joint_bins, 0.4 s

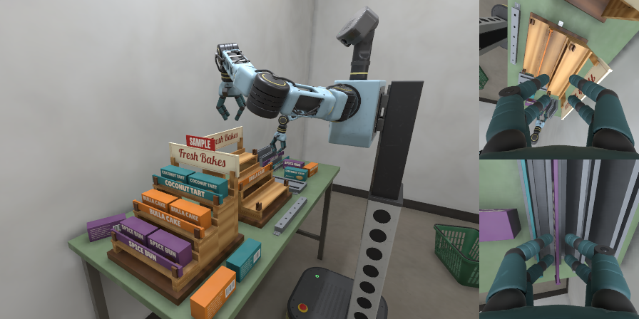R joints 81 55 -108 65 94 -53 10, 564 -429 79, 19 0 -98, 98 0 19, 16, tips 19 -17 131, 19 16 131, -19 16 131, -19 -16 131. L joints 103 69 -76 106 109 -101 -117, 443 279 408, 9 -22 -97, 93 38 0, 28, tips 19 22 131, 19 -22 131, -19 -22 131, -19 22 131. Torso joints 760. Base. Camera -95 1050 532, 52 -80 -31, -84 -55 0

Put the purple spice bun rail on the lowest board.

115 118 131 113 131 136 122 10 128 134 126 128 120 126 128 120 125 128 135 125 128 128 128 128 128 128 128 62 128 128 128 128 128 128 128 128 128 128 128 128 128 128 128 128
